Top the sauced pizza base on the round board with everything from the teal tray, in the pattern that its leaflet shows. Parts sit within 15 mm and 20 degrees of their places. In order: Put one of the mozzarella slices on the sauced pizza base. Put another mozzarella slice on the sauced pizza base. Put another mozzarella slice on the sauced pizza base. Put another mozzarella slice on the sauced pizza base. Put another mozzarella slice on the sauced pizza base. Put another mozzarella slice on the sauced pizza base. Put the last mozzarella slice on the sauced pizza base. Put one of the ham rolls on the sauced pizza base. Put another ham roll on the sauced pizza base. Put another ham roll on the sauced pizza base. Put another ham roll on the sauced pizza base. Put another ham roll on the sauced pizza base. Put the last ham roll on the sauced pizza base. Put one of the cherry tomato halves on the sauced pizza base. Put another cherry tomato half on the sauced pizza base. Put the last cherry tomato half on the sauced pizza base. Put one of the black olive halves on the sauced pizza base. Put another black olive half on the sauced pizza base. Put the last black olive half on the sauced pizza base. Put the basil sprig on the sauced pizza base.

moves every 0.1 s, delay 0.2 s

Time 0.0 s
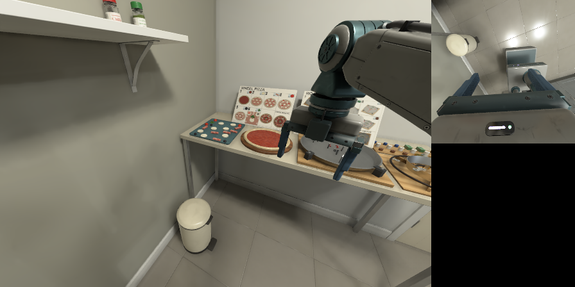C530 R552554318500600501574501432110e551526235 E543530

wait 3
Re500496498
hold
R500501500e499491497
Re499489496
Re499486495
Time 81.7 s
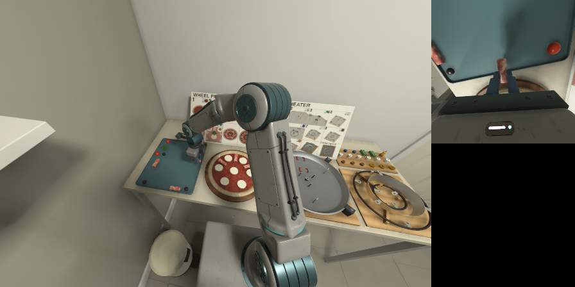C546 R475655366500600500531500595016e524542318 E508546

R514499494500503500500
R528497488500506500500
R542495483500508500500
R549494481500508500500
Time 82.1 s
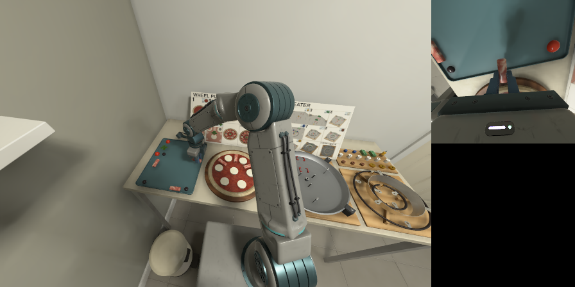C546 R477654364501600500532500595016e526541317 E508546

R553494479500507500500
R554494478500507500500
R553495478499508500500
R553495479499508500500
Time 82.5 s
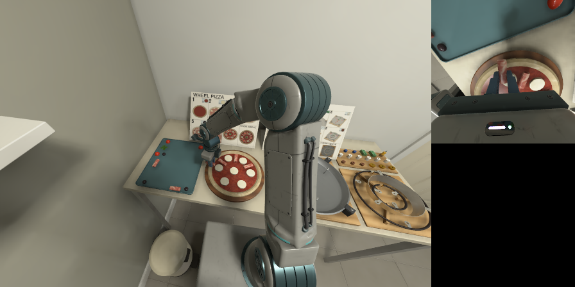C546 R496652357500600500542500591016e535533307 E508546

R553496479500507500500
R553498479500507500500
R552503479500508500500
R550508480499508500500
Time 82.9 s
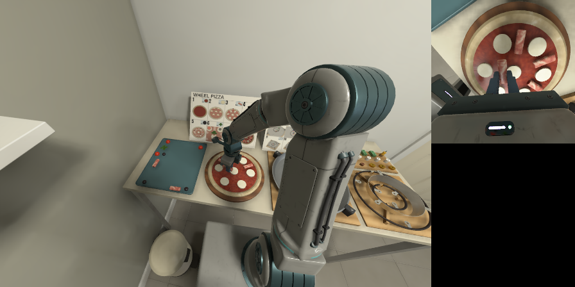C546 R515651350500600500551500586016e543527295 E508546

R538517484499508499500
R524524490500507499500
R511523496
R504516499500502500507
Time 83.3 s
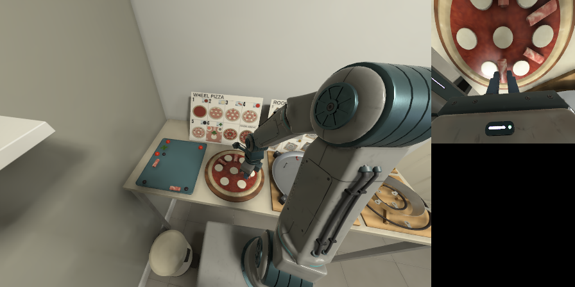C546 R536653342500600500560500580016e548525290 E508546

R500507500
hold
R500500500
hold
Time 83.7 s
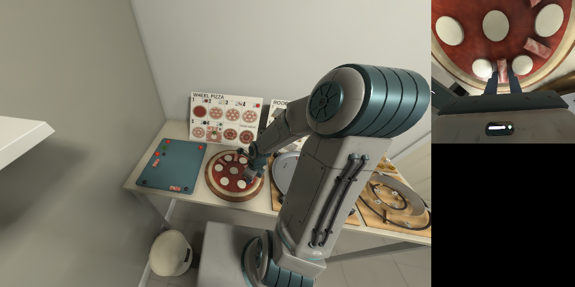C546 R541661340500600500564500577023e549527296 E508546

R500500500
hold
hold
hold
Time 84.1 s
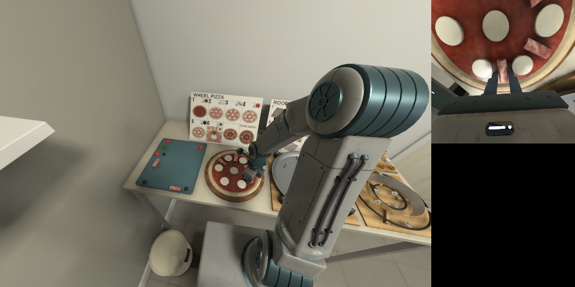C546 R541661340500600500564500577023e549527296 E508546

R496487500500502500500
R489476499500504500500
R471477497500509500500
R454486497500513500537
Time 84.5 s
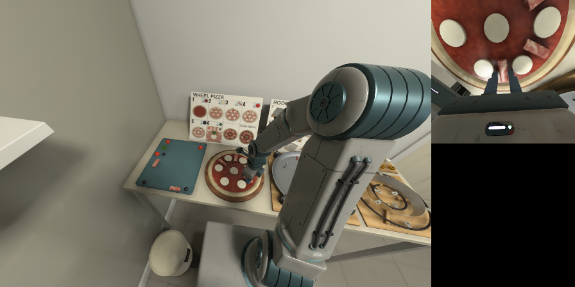C546 R539658340500600500566500575023e549527294 E508546

R444493497500516500500
R442496496500516499500
R443499495500516500500
R443501496500516500500
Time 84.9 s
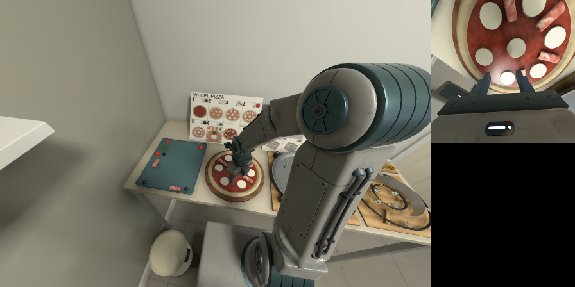C546 R521652338500600500579500562060e542524288 E508546

R443502496500517500500
R443501496500516500500
R443502496500516501500e478508514
R443502496500516501500
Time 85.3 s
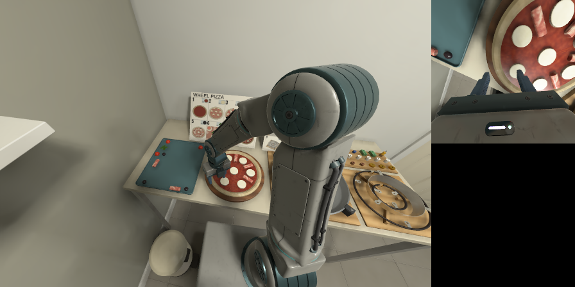C546 R500652336501600500590499545060e533526292 E508546

R443502496500516500500
R443501495500516500500
R442501495500517500500
R445501496500517501500
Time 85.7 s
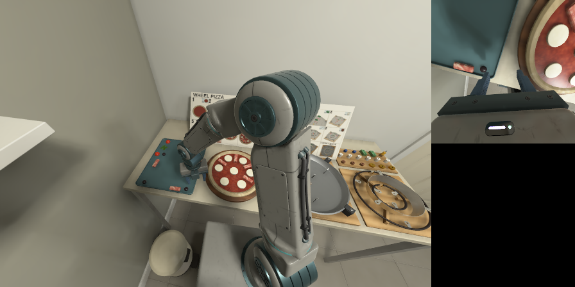C546 R476653334501600500597499523060e522530297 E508546

R453501497501516500500
R465501498501515500500
R481500498500509501500
R494500500500503501500
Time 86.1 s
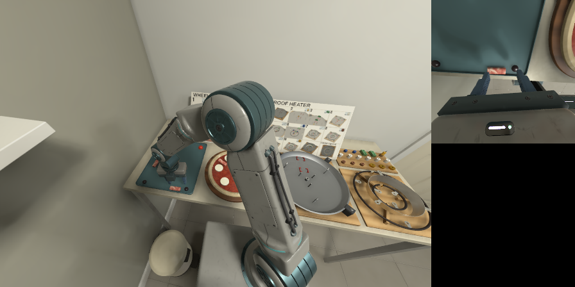C546 R454653332501600500600499499060e509535300 E508546

hold
hold
R501510497500502500500
R502519495500503500500
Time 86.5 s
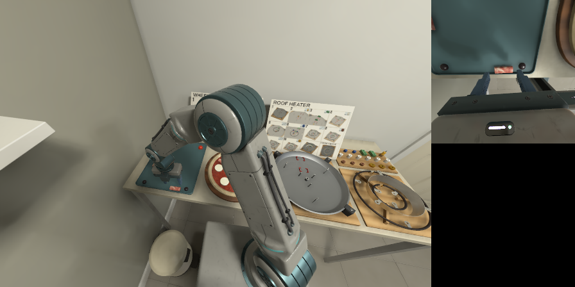C546 R449654332500600500600500491060e505536300 E508546

R501525495500503500500
R500524498500502500500
R501519500
R501512500
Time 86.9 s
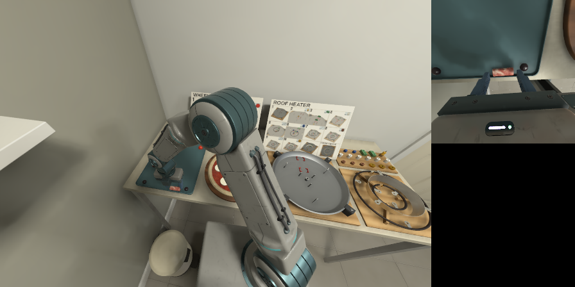C546 R449660330500600500599500488060e503539301 E508546

R500505499
hold
hold
R500500500500500500486
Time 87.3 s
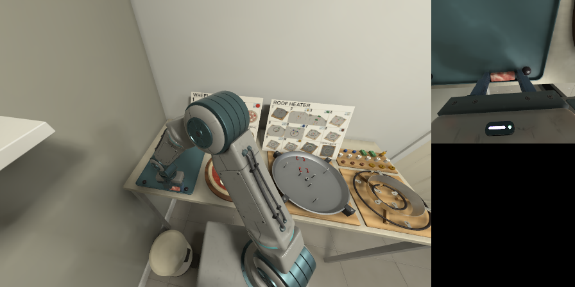C546 R449666330500600500599500487060e500541303 E508546

hold
hold
hold
R500492500
R500479500
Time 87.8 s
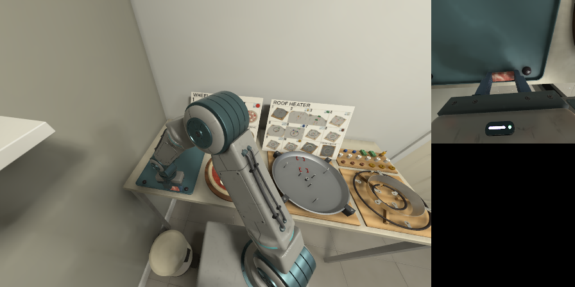C546 R449666330500600500599500487047e500541303 E508546

R504472501
R511475503
R512484504
hold
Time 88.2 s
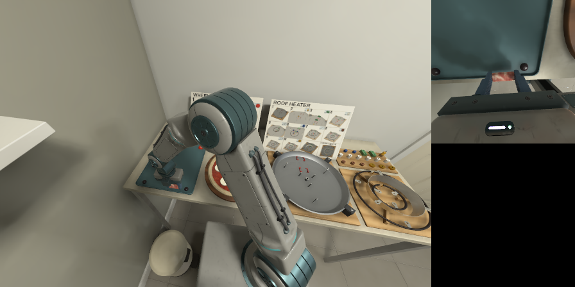C546 R450659330500600500599500487047e503538301 E508546

R501498500
hold
hold
R513498504500496500500
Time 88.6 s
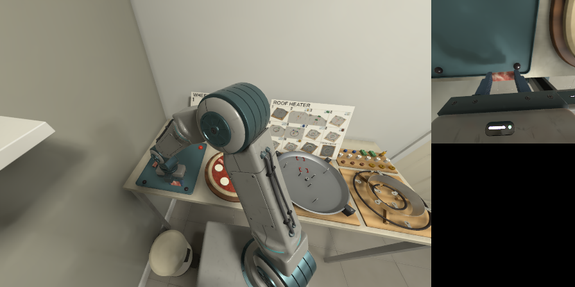C546 R453655331500600500599500487047e507536299 E508546

R526496509500491500500
R540493513500489501500
R547492514500489501500
R552492515500489500500
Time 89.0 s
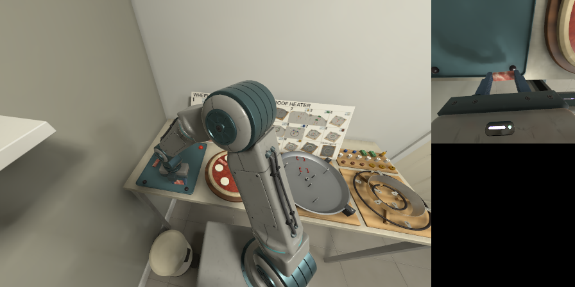C546 R458654333500600500600500493047e510534299 E508546

R552492515500489500500
R552495516500489500500
R552499516500488499500
R551505515499488499500
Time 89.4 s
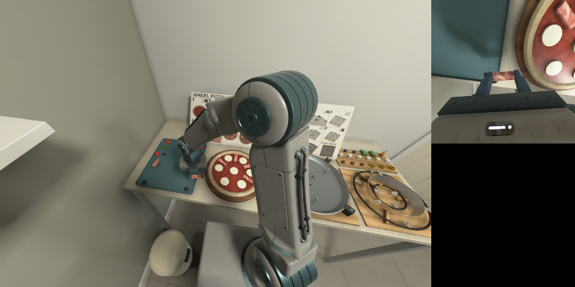C546 R478651339499600500600501509047e522530297 E508546

R548510514499489500500
R536518510500489500500
R521523506500490500500
R508521502500494499500
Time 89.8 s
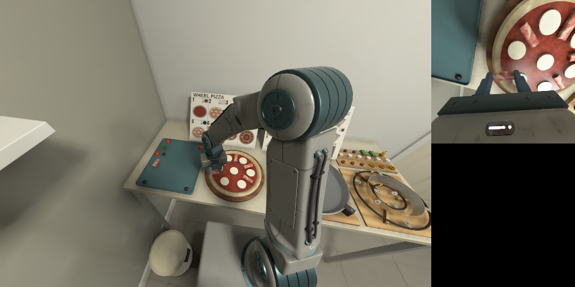C546 R496652345500600500597500524047e532529298 E508546

R502515501501498500510
R500507500
R500502500500500500500
hold
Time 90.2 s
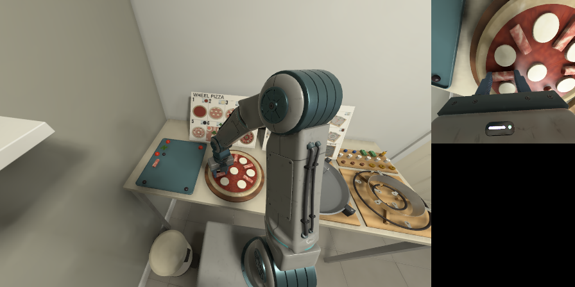C546 R504661348500600500594500535050e533531304 E508546

hold
hold
R496487501500498500500
R488476503500495500500
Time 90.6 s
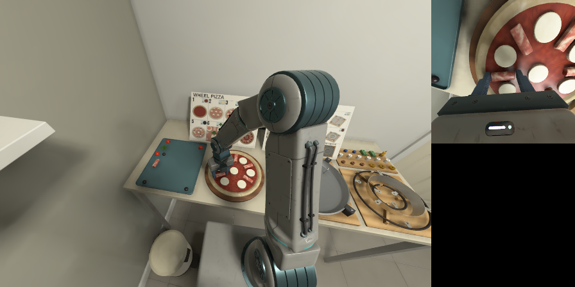C546 R504661348500600500594500535057e533532305 E508546

R471476507500490500500
R455486511500485500508
R446494514500483500500
R444497513500483500500e482515522
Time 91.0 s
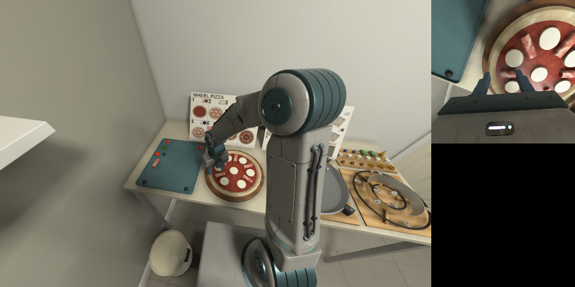C546 R498654349500600500591500541057e532530302 E508546

R444499513500483500500
R444501514500483500500
R444502514500483500500
R444501514500483501500
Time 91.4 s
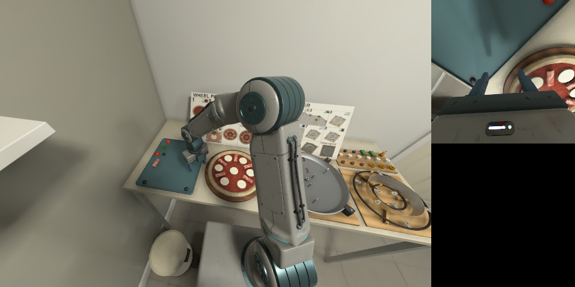C546 R476652354500600500578500562065e524536310 E508546

R445501514500482501500
R445501514500482501500
R444502514501483500500
R444502513501483500500
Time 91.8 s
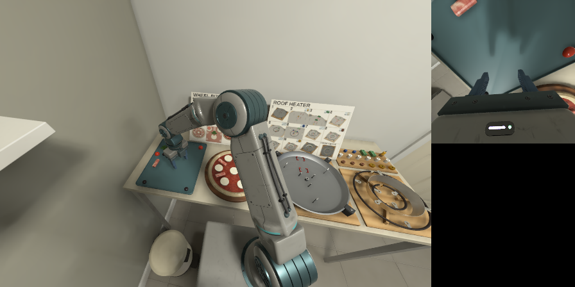C546 R450653360501600499557500582065e513546319 E508546

R444502513500483501500
R447501514500483501500
R455501512501483501500
R465501508501484501500
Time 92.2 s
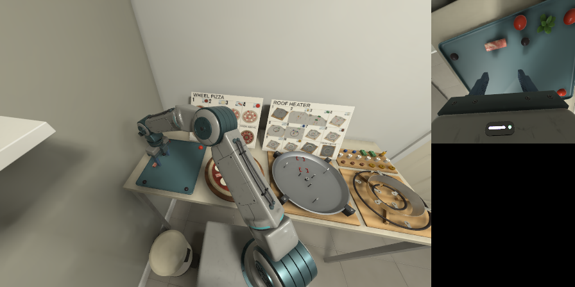C546 R426653366500600499536501593065e499561325 E508546

R481500504500490500500
R494500502500496500500
hold
hold
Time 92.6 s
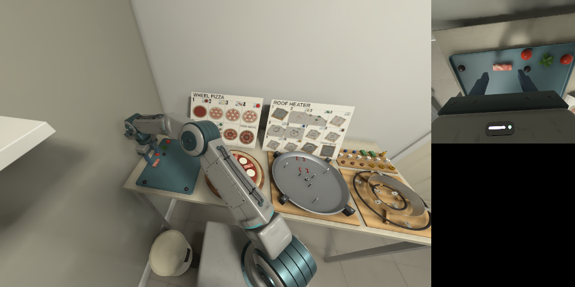C546 R414653368501600499518500598065e488574326 E508546

hold
hold
R499509499500502500500
R498519497500504500500
R499526497500504500500
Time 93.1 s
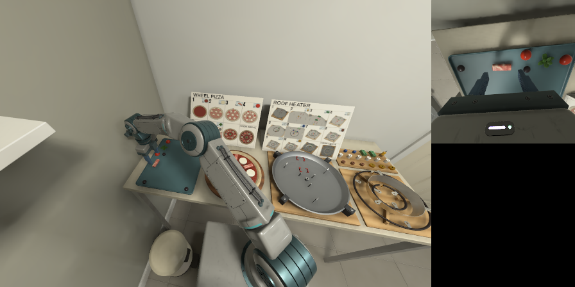C546 R414653369500600500518500598065e488574326 E508546

R500524498500503500500
R500518499
R500512500
hold
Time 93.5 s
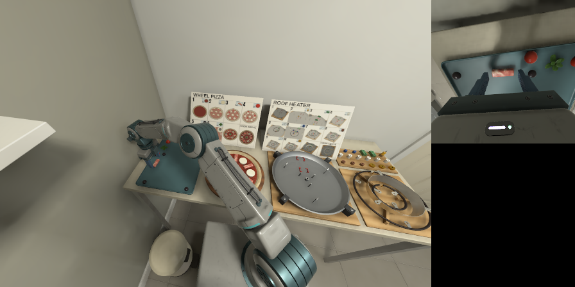C546 R414662368501600500523500597065e487577327 E508546

hold
hold
R500500500500500500481
hold
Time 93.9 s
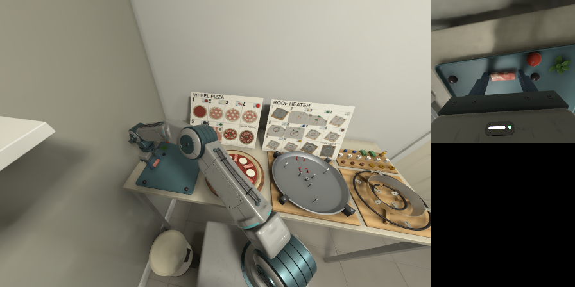C546 R414666368500600500523500597065e486578327 E508546

hold
hold
R500493500
R500480500
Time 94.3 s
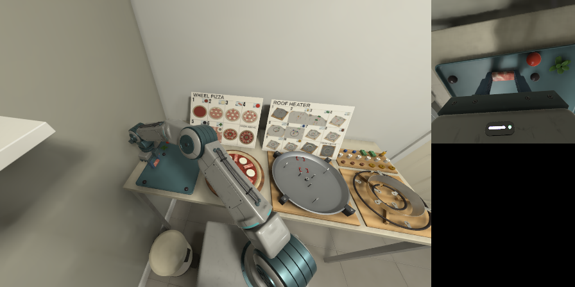C546 R414666368500600500523500597047e486579328 E508546

R504472498
R510474496
R511482496
hold
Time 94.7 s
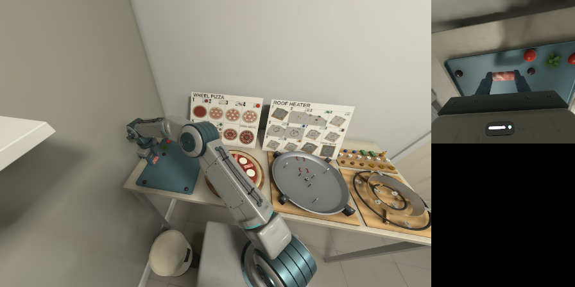C546 R415658367500600500523500597047e487575327 E508546

R502498500
R500501500500500500500
R501500500
hold
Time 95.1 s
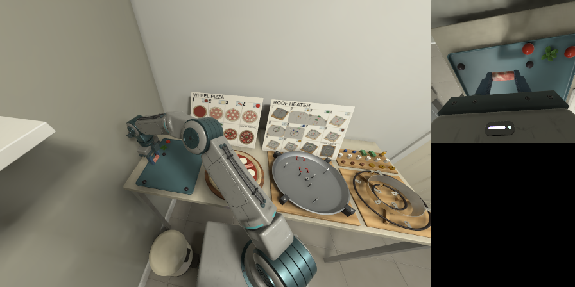C546 R417655367500600500523500597047e490570326 E508546

R507499498
R520498493
R536497488
R548496485500499500500e538464496
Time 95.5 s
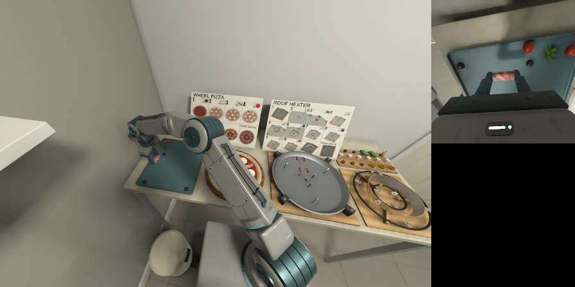C546 R419655366500600500523500597047e491569326 E508546

R553496483e541464494
R555496483500499500500
R555496482
R555496482499499500500
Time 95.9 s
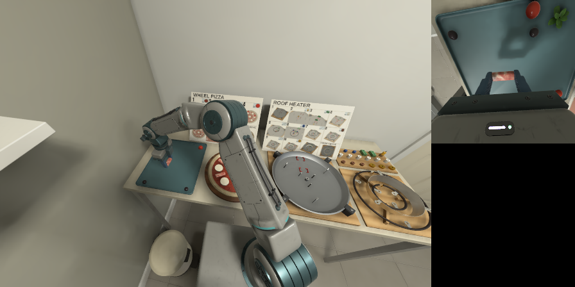C546 R438653360500600500522500598047e505556324 E508546

R555496482
R555497482499499500500
R555497481
R555496482500499500500
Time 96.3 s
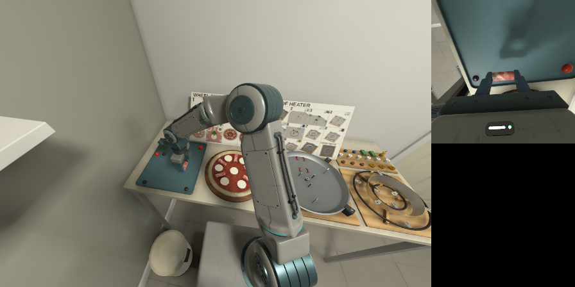C546 R459652354500600500521500598047e520543317 E508546

R555496482
R555496482
R555497482499499499500
R554498482
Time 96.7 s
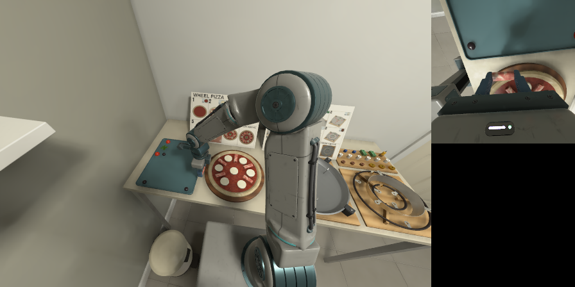C546 R482651347499600501520500598047e533533307 E508546

R554501482500499500500
R554506483500499500500
R546513485
R532522490499499500500
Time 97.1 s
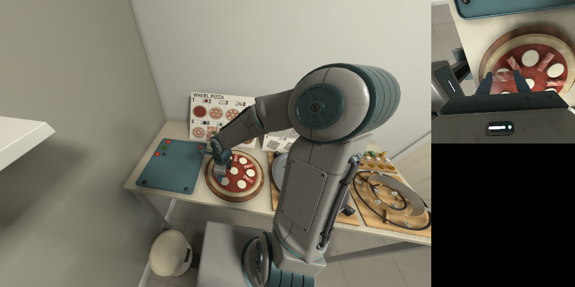C546 R507651339500600501518499598047e542526295 E508546

R518524494
R507519498
R502511499500500499510
R500505500
